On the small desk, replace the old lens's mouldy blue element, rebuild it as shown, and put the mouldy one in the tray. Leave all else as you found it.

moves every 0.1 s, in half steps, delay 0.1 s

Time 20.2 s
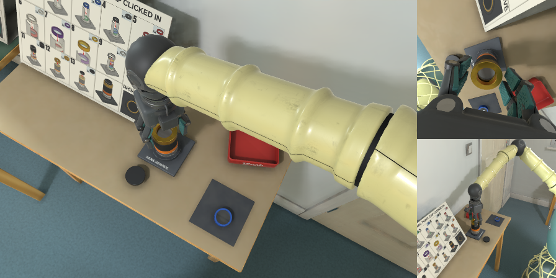C565 R486651323500600500594500535068e569552246

R500498500502614501500e457452482
R500498500501612498500
R500498500501614498500e445448482
R500500500500614500500
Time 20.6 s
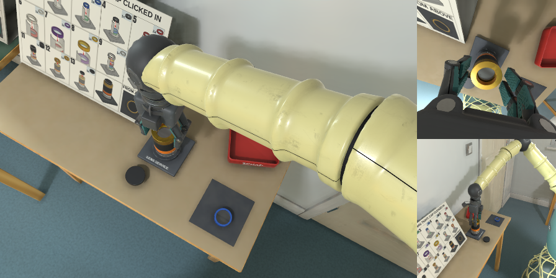C565 R486651323500600500582500442068e555539242

R502500499500612500500e438454478
R500498500501612498500
R498498499501614498500e423456478
R500498500502596501500
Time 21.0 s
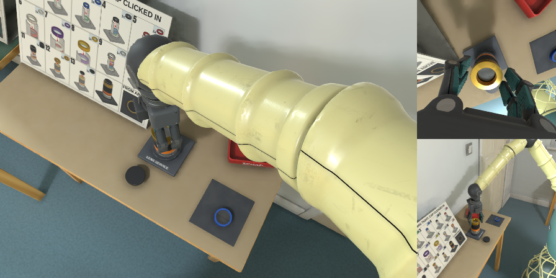C565 R486651323500600500510500401068e540529237

R502500501502556501500
R502500501500524500477
hold
hold
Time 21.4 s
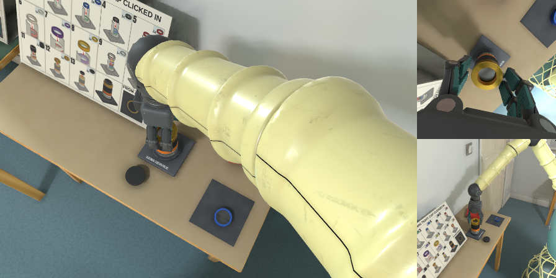C565 R486651323500600500483500401057e534526236

hold
hold
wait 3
R499500502501474498500e522508504
R499500502500444500500
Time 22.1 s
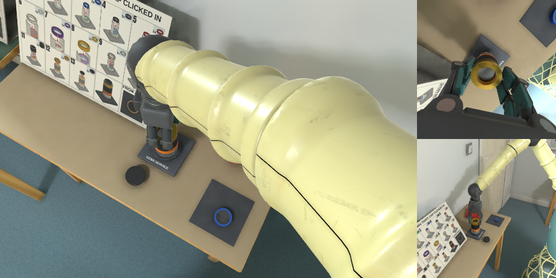C565 R486651323500600500485499401056e534526236

R500500500502416501500e562530515
R500500500499396502500
R500500500499388502500e577548522
R500500500499386502500
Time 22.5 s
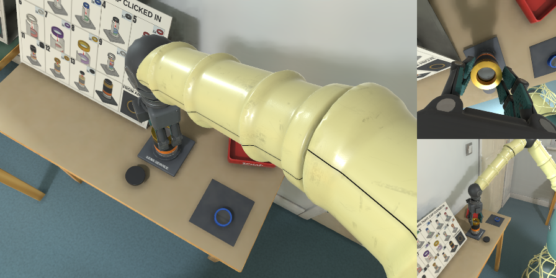C565 R486651323501600500549500413056e546532239

R498500499499386502500e569554521
R498500499498384501500
R498500499498384501500e561558521
R498500499498386501500
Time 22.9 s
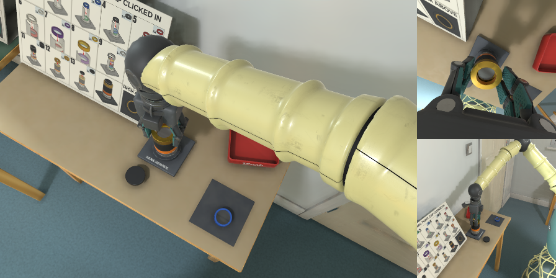C565 R486651323501600500598499481056e560542243

R498500499499390502500e547554517
R498500499499392502500
R498500499498392501500e539552515
R498500499498392501500
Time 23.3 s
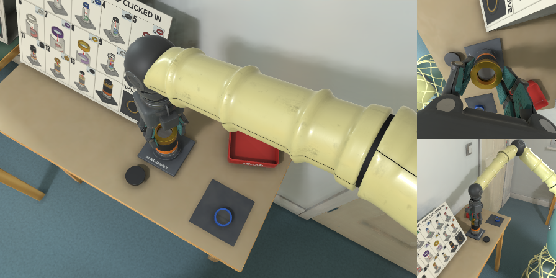C565 R486651323501600501574499567056e571556247

R500500500498392501500e534550514
R500500500497392503500
R500500500497392503500e527550514
R500500500498392501500
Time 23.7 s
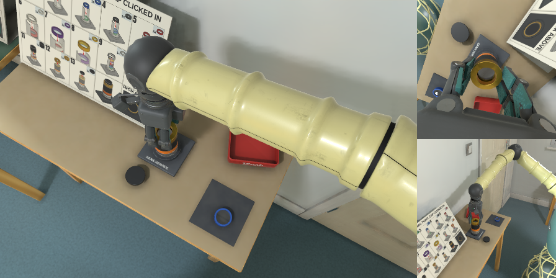C565 R486651323501600501502499600056e577565250

R499500502496392501500e517544513
R498500501496394499500e515544514
R498500501496396499500
R498500501496398499500e509536513
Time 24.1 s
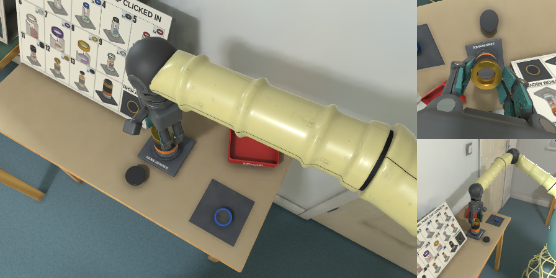C565 R486651322500600501430499571056e582573251

R498500501496398499500
R498500501497396497500e505532512
R498500501499402498500
R498500501499434498500
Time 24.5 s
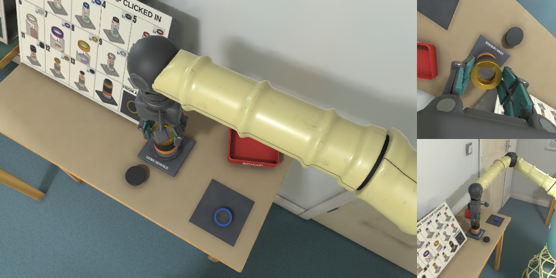C565 R486651322499600500400499503056e584581253

R498500501501468498512e498512506
R497500503501488498500
R498500501501500498500
R498498499500524500500
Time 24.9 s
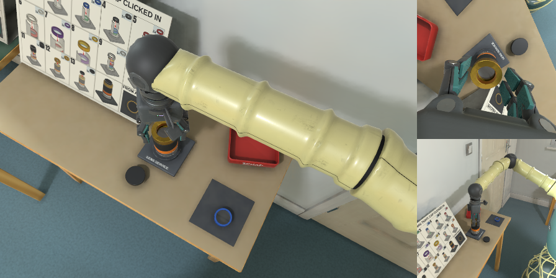C565 R486651323500600500401500488068e584582254

R499500498500552500500
R500500500500578500500e491476495
R500500500500594500500e491476495
R500498500500600500500
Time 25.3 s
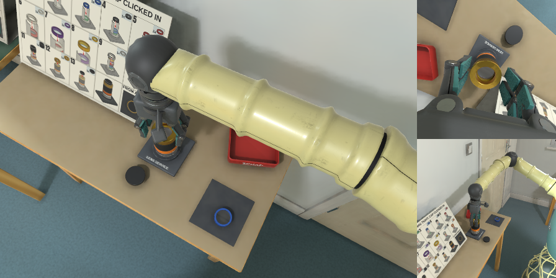C565 R486651323500600500409500541068e582577253

R501498498500602500500e488466492
R498500499500604500500e488470492
R500500500500606500500e483468493
R500500500500608500500
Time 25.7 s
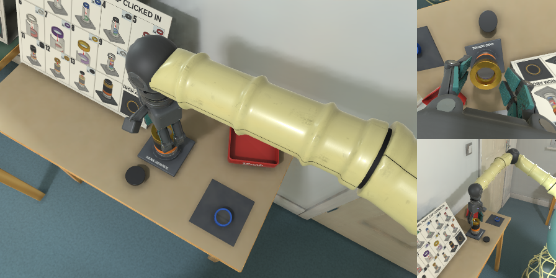C565 R486651323500600500465500594068e579570251

R500498500500608500500e480460490
R500498500500608500500e480462490
R500500500501608498500e478460490
R501498498501608498500
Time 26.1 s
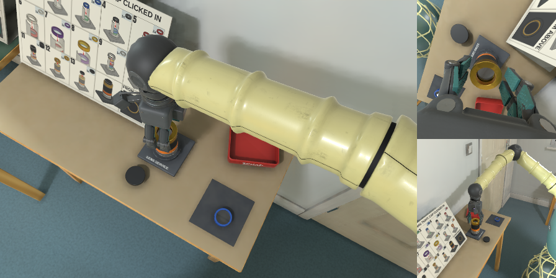C565 R486651323500600500535500594068e576563249

R500498500500608500500e472458488
R500500500500608500500
R500500500500610500500e464454486
R498498499500614500500
